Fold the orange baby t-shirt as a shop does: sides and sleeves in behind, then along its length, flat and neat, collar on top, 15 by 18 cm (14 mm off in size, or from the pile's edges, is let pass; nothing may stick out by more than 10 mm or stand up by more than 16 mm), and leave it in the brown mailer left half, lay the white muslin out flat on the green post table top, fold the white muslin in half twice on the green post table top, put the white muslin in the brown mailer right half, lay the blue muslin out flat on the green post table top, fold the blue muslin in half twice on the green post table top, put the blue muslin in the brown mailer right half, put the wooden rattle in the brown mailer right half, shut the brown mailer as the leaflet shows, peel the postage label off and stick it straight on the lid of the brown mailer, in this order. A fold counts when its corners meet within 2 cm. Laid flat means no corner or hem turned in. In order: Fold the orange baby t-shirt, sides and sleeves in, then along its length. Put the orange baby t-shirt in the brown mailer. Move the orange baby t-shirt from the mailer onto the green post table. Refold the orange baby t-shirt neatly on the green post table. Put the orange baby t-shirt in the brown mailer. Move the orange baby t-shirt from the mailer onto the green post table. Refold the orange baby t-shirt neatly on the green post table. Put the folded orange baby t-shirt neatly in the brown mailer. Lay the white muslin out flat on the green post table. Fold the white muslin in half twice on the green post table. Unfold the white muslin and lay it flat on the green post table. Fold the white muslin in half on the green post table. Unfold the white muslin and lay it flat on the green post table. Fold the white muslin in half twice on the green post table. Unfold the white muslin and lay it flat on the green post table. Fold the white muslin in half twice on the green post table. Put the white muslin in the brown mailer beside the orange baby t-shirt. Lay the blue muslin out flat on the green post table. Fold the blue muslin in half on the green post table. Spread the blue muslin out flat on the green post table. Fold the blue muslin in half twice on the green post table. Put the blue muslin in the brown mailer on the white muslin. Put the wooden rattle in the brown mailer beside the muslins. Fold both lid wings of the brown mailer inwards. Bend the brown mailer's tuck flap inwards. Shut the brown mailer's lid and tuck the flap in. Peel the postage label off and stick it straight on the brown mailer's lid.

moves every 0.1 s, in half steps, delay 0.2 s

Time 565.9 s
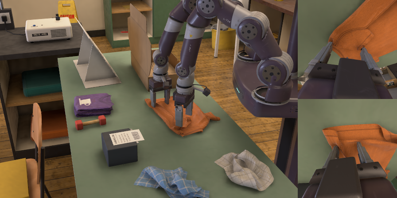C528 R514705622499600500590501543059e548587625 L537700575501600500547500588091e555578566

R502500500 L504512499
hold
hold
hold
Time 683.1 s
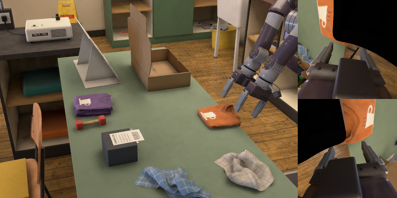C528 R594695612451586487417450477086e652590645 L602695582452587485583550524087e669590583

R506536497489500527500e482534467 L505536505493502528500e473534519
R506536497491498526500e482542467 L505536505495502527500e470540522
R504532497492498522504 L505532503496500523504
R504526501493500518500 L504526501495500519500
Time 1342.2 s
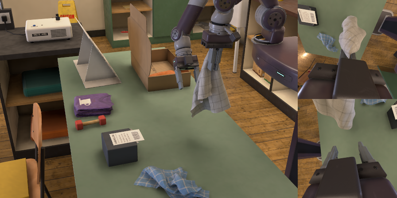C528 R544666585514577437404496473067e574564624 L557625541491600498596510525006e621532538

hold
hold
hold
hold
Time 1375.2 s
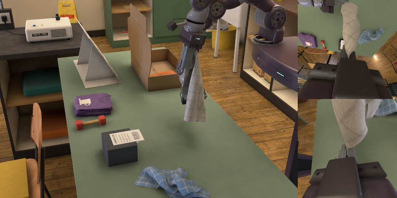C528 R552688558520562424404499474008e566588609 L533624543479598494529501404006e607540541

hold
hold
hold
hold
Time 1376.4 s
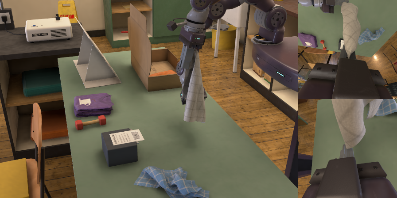C528 R552688557520562424403500474002e566588609 L533624543479598494529501404006e607540540

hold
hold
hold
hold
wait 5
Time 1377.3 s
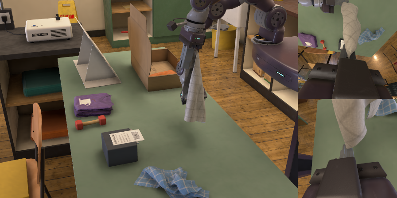C528 R552688557520562424403500474002e566588609 L533624543479598494529501404006e607540540

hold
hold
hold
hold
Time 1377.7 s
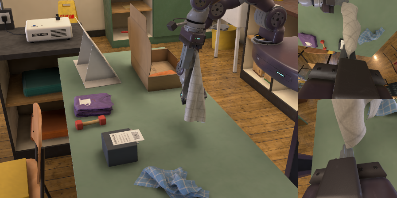C528 R552688557520562424403500474002e566588609 L533624543479598494529501404006e607540541

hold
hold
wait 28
R499490506502500502500 L507500493502494500500
R498478513507500503500 L511502484502488498500
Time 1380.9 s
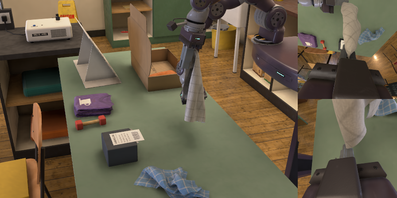C528 R552688557520562424404500474002e566588609 L533624543479598494529501404006e607540540

R497468519511500502500 L516504479504484497500
R494460522511500502500 L520506474506480497500
R492454524513498504500 L522508467505474495500
R493450528515498505500 L524512465505472495500
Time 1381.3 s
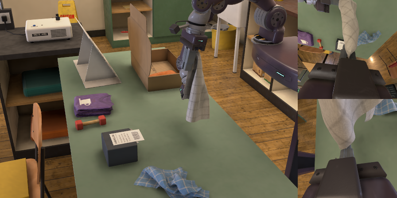C528 R551681561519567428403499474002e568580611 L535626539482598495540503408006e608539538

R491450530517500505500 L524514465505472495500
R491450530517500503500 L526516465506470497500
R491450530517498503500 L529524462504470497500
R492450532517498505500 L529534460504470497500
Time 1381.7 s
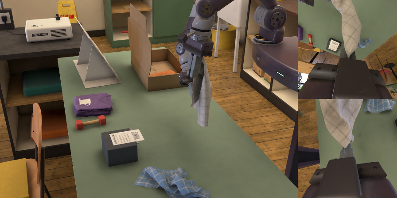C528 R549671568516576437403499474002e573567613 L540629531486599496559505420006e609539535

R492452534517500505500 L529538460504468497500
R494452532519500503500 L529536462504468497500
R494456523519498505500 L528530466504468497500
R495460517517498505500 L527522470504468497513
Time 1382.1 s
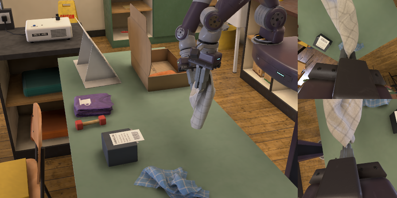C528 R547660575513584447403499474002e578555615 L546637522489599497577506436006e608540530

R496462511517500503500 L524510475504468497500
R499466504517500503500 L519500480504468497531
R500470500515498503500 L515498485504468497500
R500472500515498505500 L515498485502468498513
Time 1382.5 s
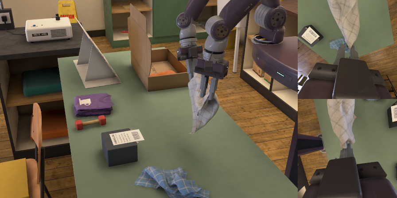C528 R546652578511590458403499474002e584548614 L551641516492600498590507458040e609540527

R502470498515500505500 L517500483502468498500
R501468496515500505500 L519500480502468498506
R502464491516500507500 L521500474502468498500
R504462487518500507500 L525502469502470498507
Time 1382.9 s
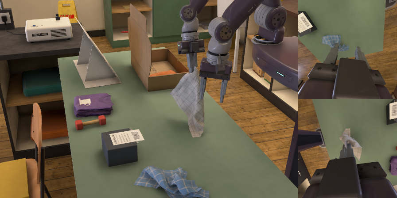C528 R545645577507595469404498474002e589543612 L554641512494600498598506482059e610540525

R503462485518500507500 L523504473502470498500
R503464483516500509500 L521506482504470499500
R503468485514496508500 L516510497514478501500
R504470487512490508500 L512518510525486503500
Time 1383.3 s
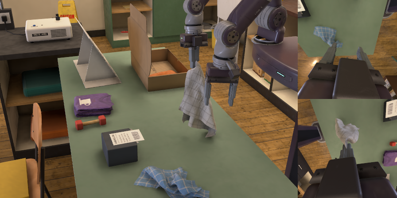C528 R546637574501598482404496474002e595539609 L559642506495600500600505506066e611540522

R502470487512488508500 L509528517530488507500
R502472487511488506500 L508536519530490507500
R502474487509488506500 L506540521530490507500
R502476489510488508500e505500495 L504540524530490507500e477526466
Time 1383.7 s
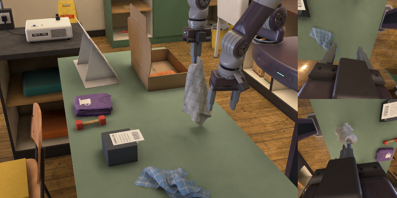C528 R546631571496599491406493466002e598537607 L561648509491598520598506517066e610543517

R502482491510488508500e506494491 L503538526530492509500e484516479
R501484494507486507500 L499536529530494509500e482538467
R503488495507480503500 L496532535532496508500e478542472
R504490497504474501500 L494526544530500509500e477540478
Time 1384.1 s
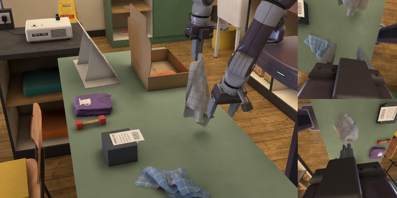C528 R546627568491600497411491456002e600536605 L561657514485590541597506524066e605550510

R502492500502474502500 L493520548528502509500e476538482
R502494500500478500500 L495518548526502509500
R502494500500484500500 L497514537522500506500
R502496500500488500500 L497510527515500505500
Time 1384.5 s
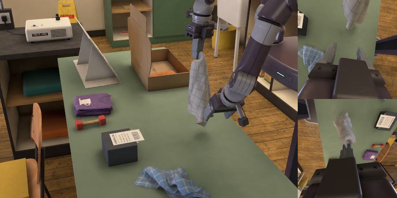C528 R546625567491600498420492440002e600536605 L559663524480578559597506525066e600558506

R504496501500492500500 L501506516509500504500
L501500506
R502498502
hold
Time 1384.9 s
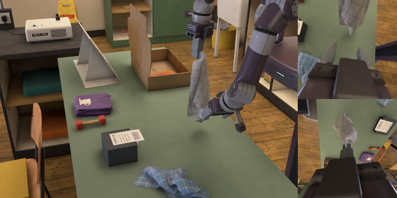C528 R546625567491600498424492435002e601536605 L558665527478573565596506526066e599561505

hold
hold
R501500504 L501498504
L501498506500502500500
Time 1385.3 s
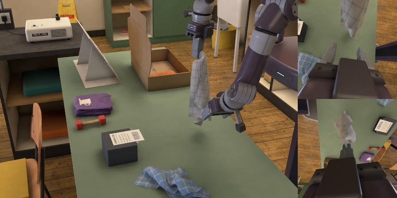C528 R546625567491600498424492435002e601536605 L558665527478573565596506526066e599561505

R503498504
hold
hold
hold
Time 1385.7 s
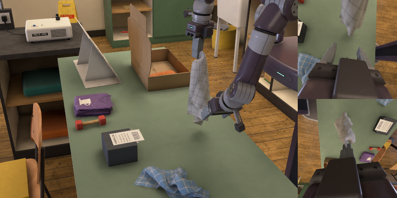C528 R546625567491600498424492435002e601536605 L558665528479573565597506525066e598561505

hold
hold
hold
hold
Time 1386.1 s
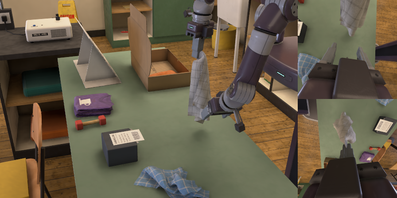C528 R546625567491600498424492435002e601536605 L558665528478573565597506525066e598561505

hold
hold
hold
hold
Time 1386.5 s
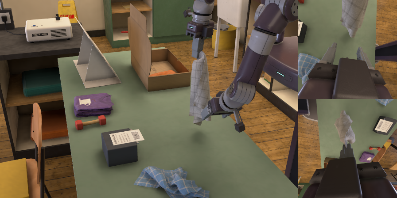C528 R546625567491600498424492435002e601536605 L558665528478573565597506525066e598561505

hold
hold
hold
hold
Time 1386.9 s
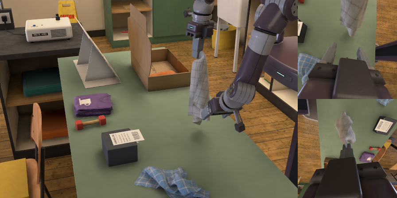C528 R546625567491600498424492435002e601536605 L558665528478573565597506525066e598561505

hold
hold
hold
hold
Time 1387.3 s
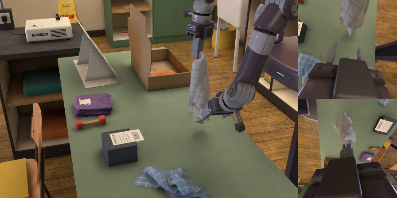C528 R546625567491600498424492435002e601536605 L558665528478573565597506525066e598561505

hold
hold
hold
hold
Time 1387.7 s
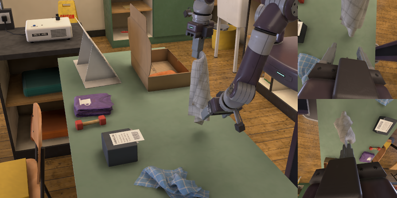C528 R546625567491600498424492435002e601536605 L558665528478573565597506525066e598561505

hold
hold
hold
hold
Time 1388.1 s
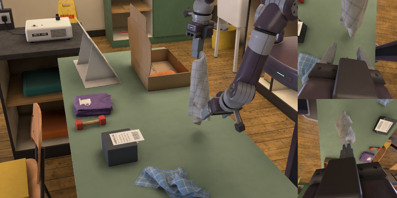C528 R546625567491600498424492435002e601536605 L558665528478573565597506525066e598561505

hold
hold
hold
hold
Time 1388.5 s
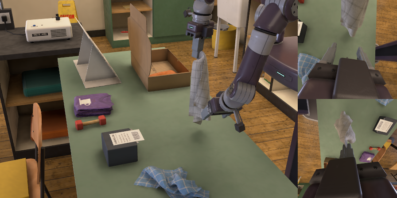C528 R546625567491600498424492435002e601536605 L558665528478573565597506525066e598561505

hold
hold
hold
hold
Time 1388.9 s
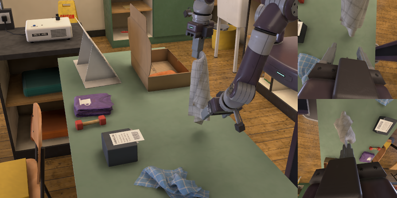C528 R546625567491600498424492435002e601536605 L558665528478573565597506525066e598561505

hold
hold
R500498502500496502500
R498498502502490502500 L503498504
R498498502502486500500 L503498506
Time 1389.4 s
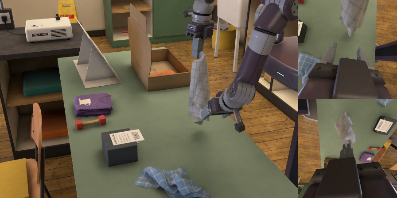C528 R546625567491600498425491434002e601536605 L558665528478573565597506525066e598561505

R496498503502482500500 L501498506500500500497
R496498503502478502500 L501498506502500500497
R496498503502476502500 L501498506
R496498503502476502500 L503498506
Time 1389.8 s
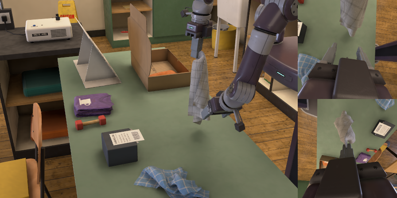C528 R545625567491600498435493425002e600536605 L558665529479573565597506525063e598562506

R496498501500476502500 L503498507
R496498501500476502500 L501498508
R496498503502476502500 L501498508
R496498503503476504500 L501498508
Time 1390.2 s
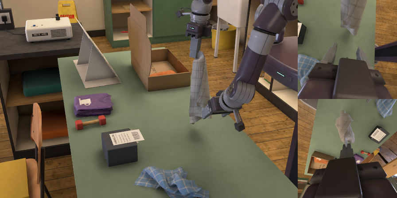C528 R544625567490599498450493414002e599536605 L558665530479572566597506525063e598561506

R496498501503476504500 L503498507502500500497
R496498501502476502500 L503498506502500500497
R494498501502476502500 L501498506
R494498503502476502500 L501498508
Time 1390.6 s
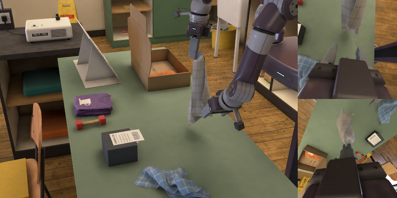C528 R542625567489599498467495406002e599537605 L558664531479572566597505525060e598562507

R496498503502476502500 L503498507
R496498503502476502500 L503498507
R496498501502476502500 L501498506
R496498501502476502500 L501498506502500500500
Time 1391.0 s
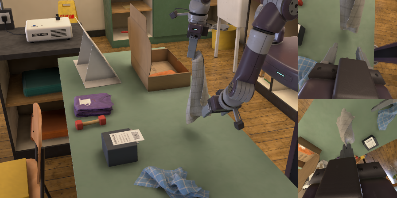C528 R541625567488599498485496401002e598537605 L559664532479572566597506525060e598561507

R496498503500476502500 L501498506502500500497
R494498503500476502500 L503498506
R496496503502476502500 L503498507
R496496501502476502500 L501498508
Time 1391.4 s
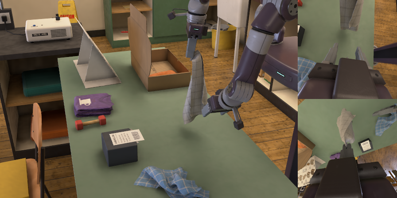C528 R539625567487599497504498400002e598537605 L559664533479571567597505525057e598561508

R496498501502476502500 L501498508
R496498501502478502500
R496498503502478502500 L501498506502500500500
R496498503502478502500 L501498508
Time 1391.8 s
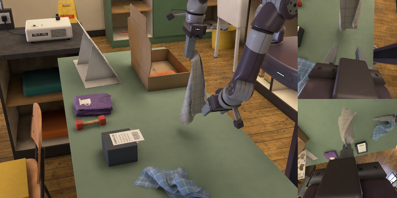C528 R538624567487599497522500403002e597537604 L559664534479571567597505525057e597561508

R496498501502480502500
R498498502500484502500 L503498506
R500498502500488500500
R500498502500494500500
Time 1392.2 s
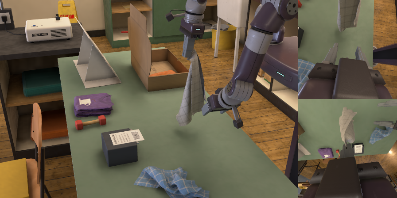C528 R537624567486599496537502407002e597537605 L559664536479571568597505525057e597561509

hold
hold
hold
hold
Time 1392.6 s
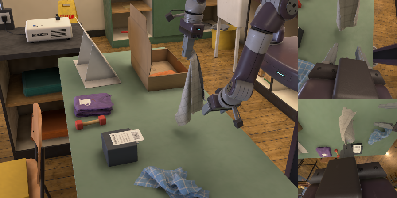C528 R537624567486599496539502408002e597537605 L559664536479571568597505525057e597561509

hold
hold
hold
hold
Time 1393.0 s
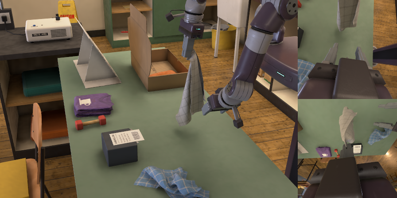C528 R537624567486599496539502408002e597537605 L559664536479571568597505525057e597561509

hold
hold
hold
hold
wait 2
